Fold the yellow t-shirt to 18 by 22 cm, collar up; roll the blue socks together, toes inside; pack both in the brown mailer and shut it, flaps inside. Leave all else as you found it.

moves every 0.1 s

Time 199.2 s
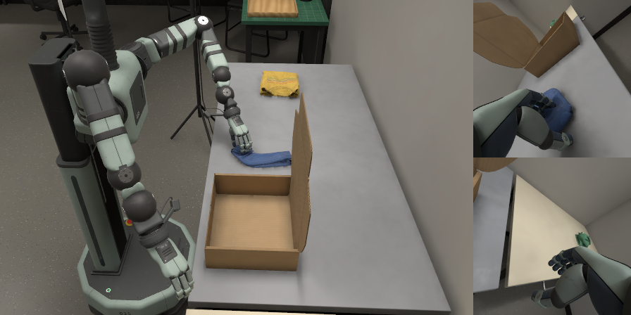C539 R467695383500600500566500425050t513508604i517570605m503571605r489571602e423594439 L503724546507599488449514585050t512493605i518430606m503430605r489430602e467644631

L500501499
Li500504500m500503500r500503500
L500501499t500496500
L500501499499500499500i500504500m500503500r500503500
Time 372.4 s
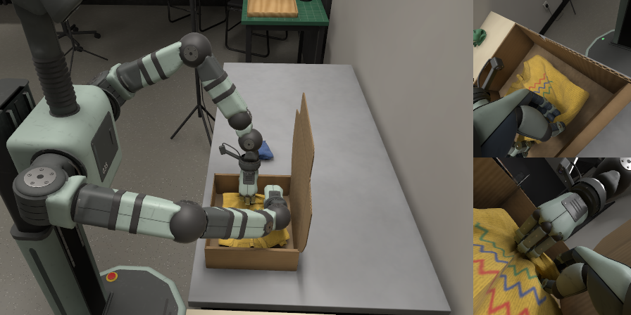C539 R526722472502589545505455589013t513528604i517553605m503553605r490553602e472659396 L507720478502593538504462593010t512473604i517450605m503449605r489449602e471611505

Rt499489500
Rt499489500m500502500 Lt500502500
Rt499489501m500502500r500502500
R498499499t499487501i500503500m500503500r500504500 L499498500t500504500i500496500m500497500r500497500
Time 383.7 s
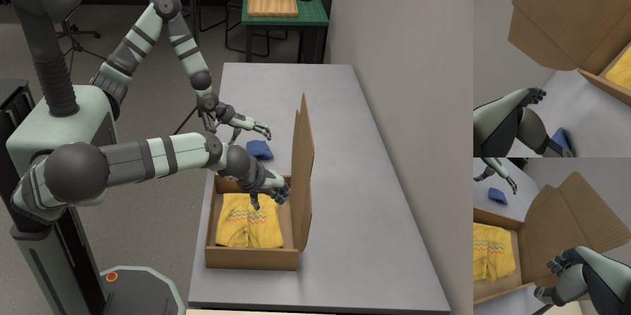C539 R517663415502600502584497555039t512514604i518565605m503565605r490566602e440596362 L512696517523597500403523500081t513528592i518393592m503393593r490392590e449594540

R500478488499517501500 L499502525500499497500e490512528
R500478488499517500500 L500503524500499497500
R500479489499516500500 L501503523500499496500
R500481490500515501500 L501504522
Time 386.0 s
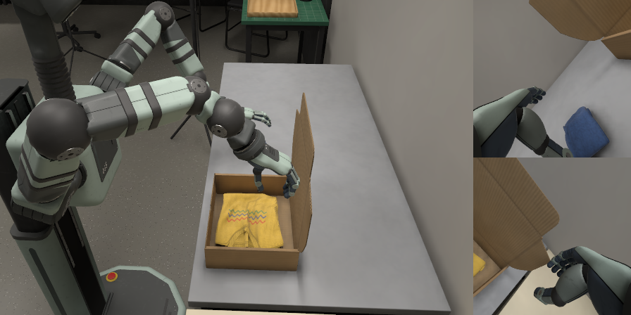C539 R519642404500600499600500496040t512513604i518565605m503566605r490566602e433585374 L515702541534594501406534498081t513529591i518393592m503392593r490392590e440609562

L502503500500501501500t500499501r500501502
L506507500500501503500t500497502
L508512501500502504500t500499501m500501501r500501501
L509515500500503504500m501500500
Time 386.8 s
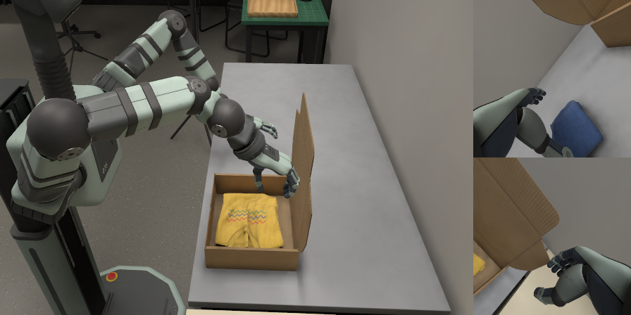C539 R519642404500600499600500496040t512513604i518565605m503566605r490566602e433585374 L521714541523597499403523504081t513527593i518393593m503394594r490395592e450615559

L500520499500501505500t500497503i500506505m500505504r500504503
L499518499501500504500t500498501
L499514500501500503500t500498501m500503502
L499510500500500502500t500500499i500503501m500501500r500502501
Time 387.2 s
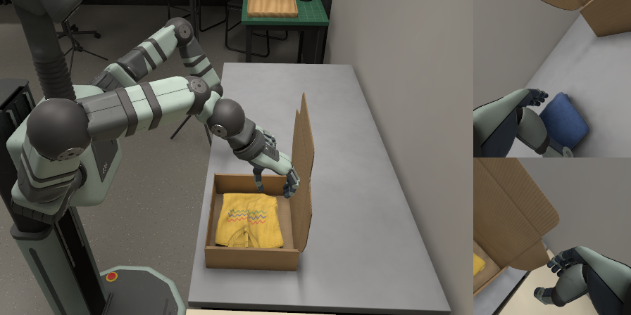C539 R519642404500600499600500496040t512513604i518565605m503566605r490566602e433585374 L521723541516599499401516505081t513523596i517399597m503398598r490398595e455620556

L499505500t500497501i500506503m500503501r500503502
Lt500499501i500504503m500503502
L499498499500500499500t500496503i500504502m500504503r500504503
L499498499t500496503i500504502m500504503r500505503
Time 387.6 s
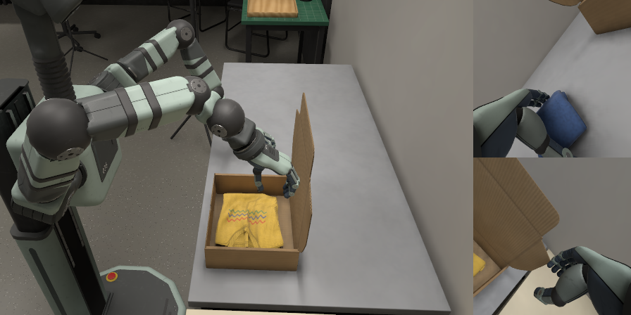C539 R519642404500600499600500496040t512513604i518565605m503566605r490566602e433584374 L521724541516599499401516505081t513521597i517403600m503401599r490401597e455621556

L499498499500500499500t500496502i500504502m500504503r500505503
L500498499500500498500t500497502i500504503m500505503r500505503
L499498500t500497502m500505503r500504502
L499498500t500496502i500505502m500505502r500505502
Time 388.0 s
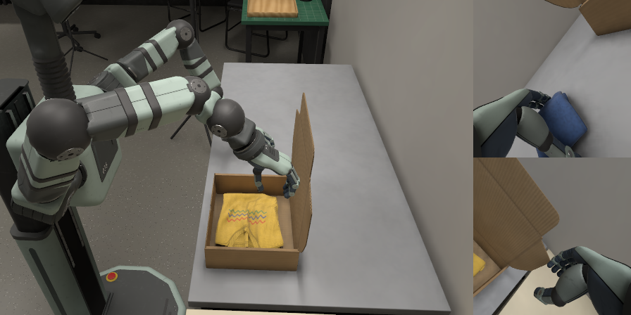C539 R519642404500600499600500495040t512513604i518565605m503566605r490566602e433585374 L522724541518598499402518504081t513517600i517407603m503406603r490407601e455621557

L499497499500500499500t500496502i500505502m500505502
Lt500494503i500505502m500505501r499504501
L499498500500500499500r499504500
Lt500494502i500504501m500505500r500505500
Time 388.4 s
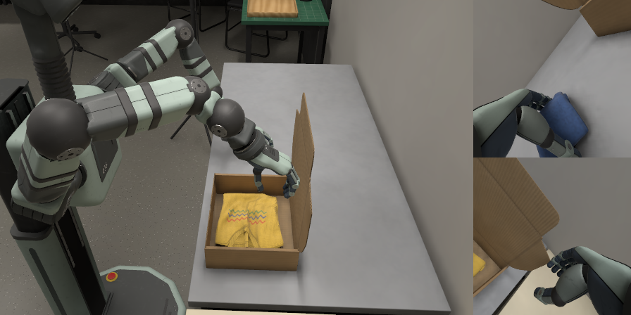C539 R519642404500600499600500496040t512513604i518565605m503566605r490566602e433585374 L521723541519598499402519504081t513512603i517414605m503413605r489413602e455621557

L500498500500500499500t500495502i500504500m500505500r500504500
L500498499500500498500t500496501m500505500r500504500
L499498499t500494501i500503500m500504500r500504500
L498499500500500498500t500495501i500500501m499500500r500505500
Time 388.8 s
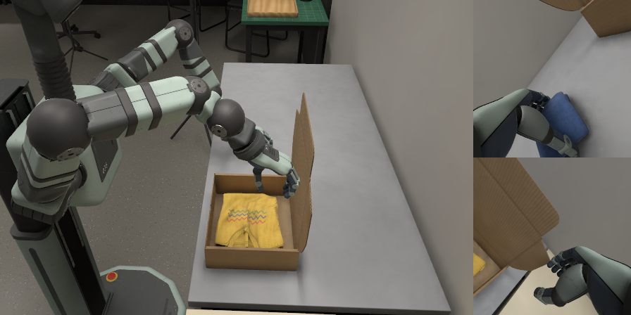C539 R519642404500600499600500496040t512513604i518565605m503566605r490566602e433585374 L522723541521598499402521504076t513506604i517418605m503418605r489418602e454621557

L498499500500500498500t500492502i500502501m500501500
L498499499500500498500
L499499499500500498500
L498499499500500498500t500498500
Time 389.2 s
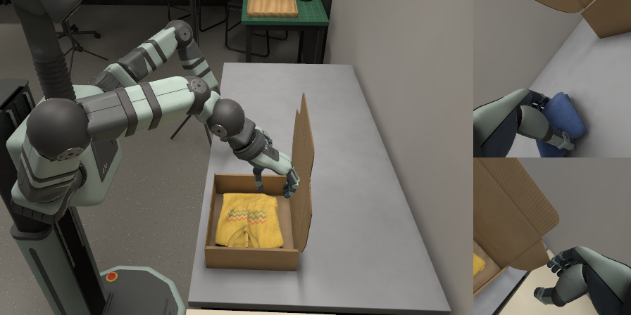C539 R519642404500600499600500496040t512513604i518565605m503566605r490566602e433585374 L522723541523597499403524504067t513499606i517420606m503419605r490421602e454622558

L498499499500500498500i500501500
L499499499500500498500r500501500
L499499500500500497500t500499500
Lm500501500
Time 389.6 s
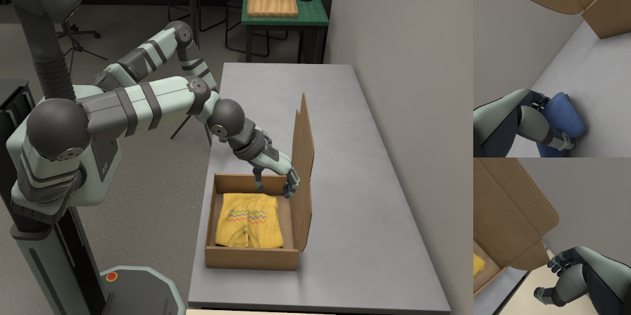C539 R519642404500600499600500496040t512513604i518565605m503566605r490566602e433585374 L522723541527596498404527504065t513498606i517421606m503419605r490422602e453623559

L498499500500500498500r500501500
L498499499500500497500
L498499499500500496500i500501500
L498500500500500496500
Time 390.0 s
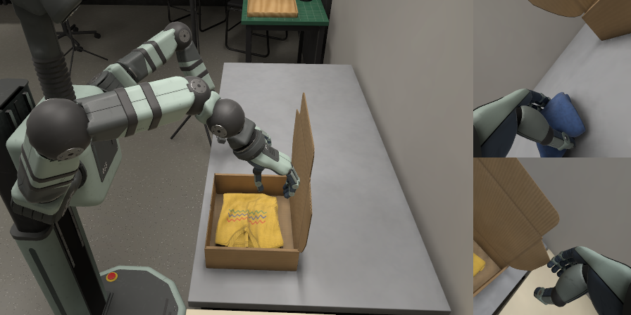C539 R519642404500600499600500496040t512513604i518565605m503566605r490566602e433585374 L521722541530595498405530504064t512497606i517421606m503420605r490423602e453624560

L498500500500500496500
L498501500500500495500
L498501500500500495500
L498502500500500495500
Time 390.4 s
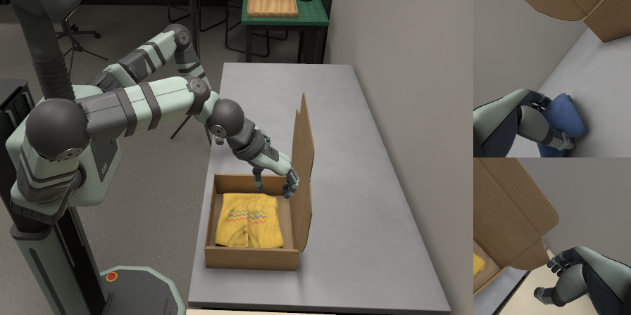C539 R519642404500600500600500496040t512513604i518565605m503566605r490566602e433585374 L521722541537593498407537504064t513497606i517422606m503420605r490423602e452627562

L498502500500500495500
L498503500500500495500
hold
hold
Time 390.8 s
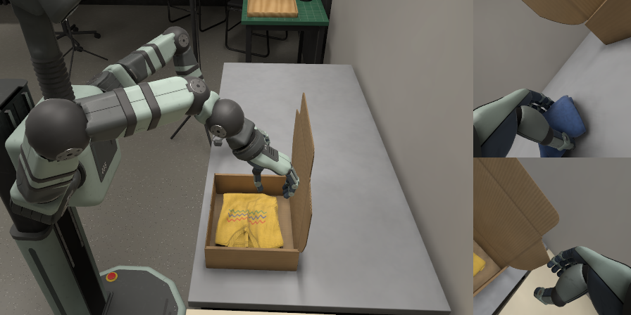C539 R519642404500600500600500496040t512513604i518565605m503566605r490566602e433585374 L521721541542591498409542504064t512498606i517422606m503420605r490423602e451629563

hold
hold
L502503500501500506500t501495500i500502500m500502500
L503502500501500511500t501494500e504485492
L503501501501500508500i500502500r500501500
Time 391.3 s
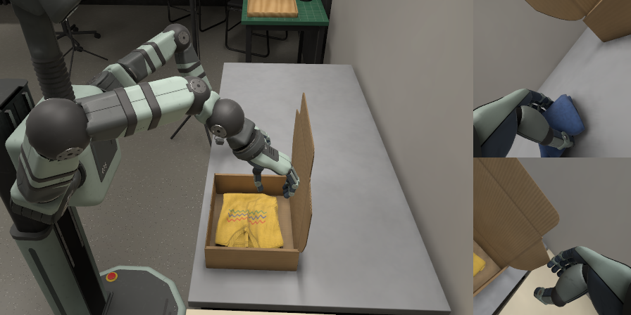C539 R519642404500600499600500495040t512513604i518565605m503566605r490566602e433585374 L521722541536593498407536504061t513495606i517423606m503421605r490423602e452625561

Lt500496500i500503500m500502500r500502500
Lm500502500
L498499499500500499500t500497499i500503500m500502500r500502500
Lt500497499m500502500r500502500
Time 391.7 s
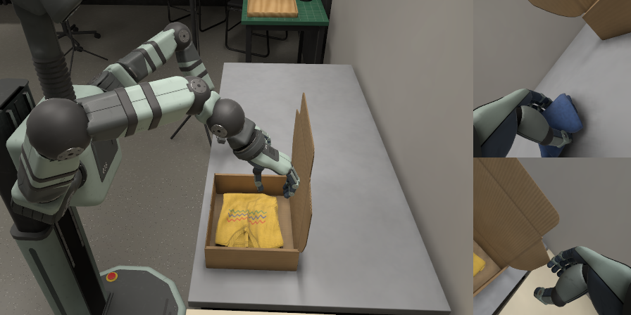C539 R519642404500600499600500496040t512513604i518565605m503566605r490566602e433584374 L521722541531595499405531505054t513491606i517426606m503423605r490424602e452625561

Li500502500m500502500r500502500
Lt500496499i500504499m500505500r500504500
L499499500500500499500t500495499i500505499m500505500r500506500
Lt500493499i500507499m500507500r500507500
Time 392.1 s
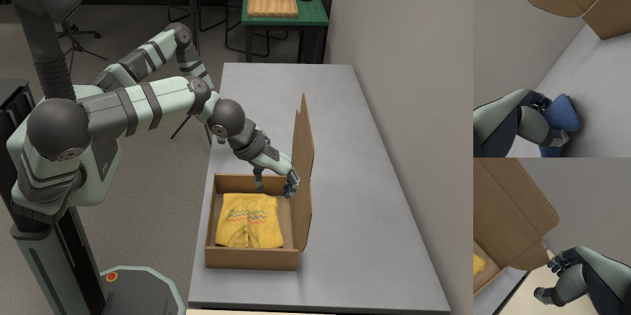C539 R519642404500600499600500496040t512513604i518565605m503566605r490566602e433584374 L522722541532595499405532505046t513487605i517429606m504427605r490427602e452625561

L498500500t500492498i500508499m500508499r500508500
L498500499500500498500t500492498i500508499m500508499r500508500
L499499499500500497500t500493498i500507499m500507499r500508500
L499499500500500497500t500496500m500505500r500506500
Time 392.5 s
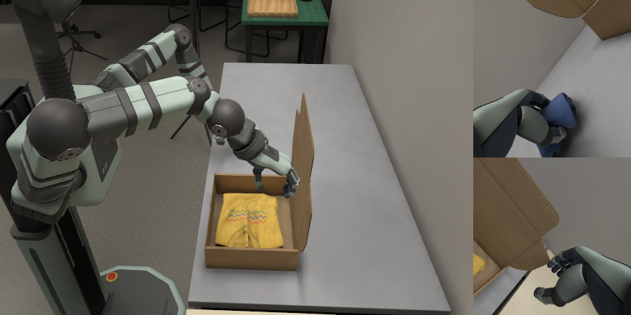C539 R519642404500600499600500496040t512513604i518565605m503566605r490566602e433584374 L521723541534594499406534504028t513478603i517439605m504436604r490438602e452626562

L498499500500500497500t500497500i501504500m500504500r500505500
L498500499500500497500m500503500r500504500
L498500499500500497500t500497500i500504500m500503500r500504500
L498499500500500497500m500503500r500504500
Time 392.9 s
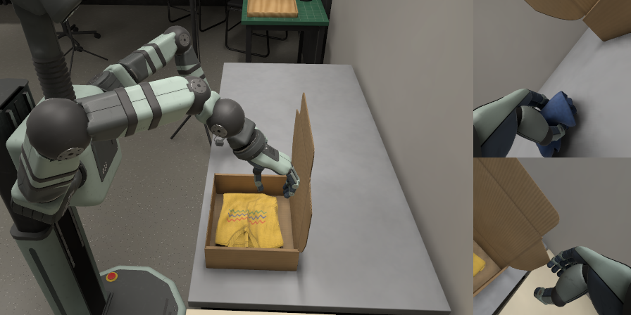C539 R519642404500600499600500496040t512513604i518565605m503566605r490566602e433584374 L521723541538593499408538505022t513476603i518442605m504440604r490442602e452628563

L498499500500500497500t500497500m500503500
L498499499500500497500t500495499i500504499m500504500r500503500
L499499499500500497500t500497500i500503500m500503500r500503500
L499500499500500498500t500499500i500502500m500502500
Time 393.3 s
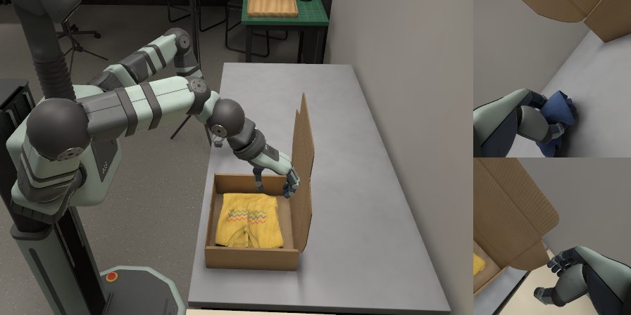C539 R519642404500600499600500496040t512513604i518565605m503566605r490566602e433584374 L521723541542591498409542504017t513473603i517444605m504444605r490446602e451630564

Lt500501500r500503500
L499499500
Lt499501500
Li500501500
Lt499501500
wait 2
Li501500500
hold
Lt500495500i500503500m500502500
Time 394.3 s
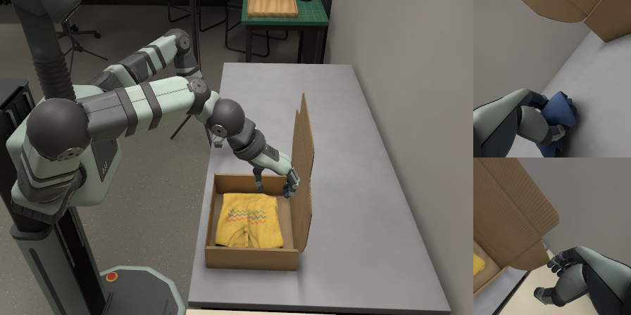C539 R519642404500600499600500496040t512513604i518565605m503566605r490566602e433584374 L521723542543590498410543504020t513477604i518444605m504444605r490448603e451631564

Lt500491499i499505499m500503500
Lt501490498i499506499
Lt500491497i500506498m500504499r500502499
Lt500492498r500503499
hold
L499498499
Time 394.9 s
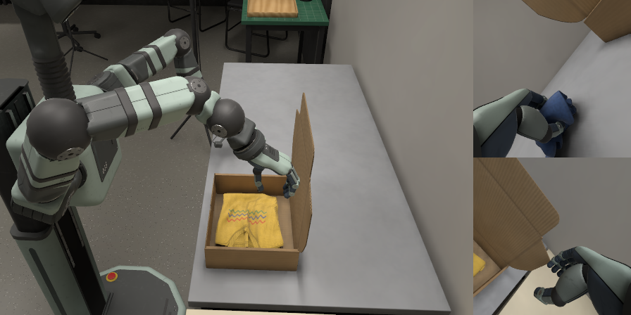C539 R519642404500600499600500496040t512513604i518565605m503566605r490566602e433584374 L521723542543590498410543504012t513472603i518447605m503447605r489450602e451631564

L499496499i500506499m500503499r500502500
L499494499
L499492499r500502500
L499489499r500502500
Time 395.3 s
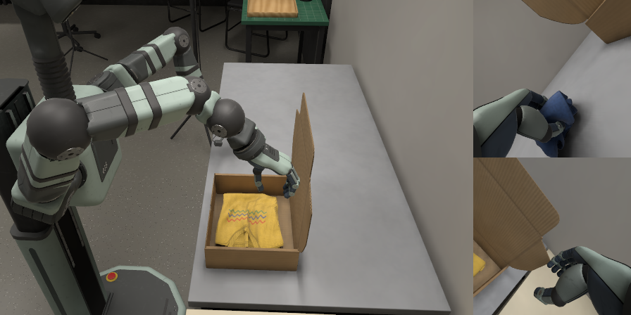C539 R519642404500600499600500496040t512513604i518565605m503566605r490566602e433584374 L521721542543590499410543504012t513472604i518447605m503447605r489450602e451629564

L499487499t500495499i499504499
L499484499t500497499i499503499m500502500
L499482499t500498499r500502499
L498481498t500498500i500502500
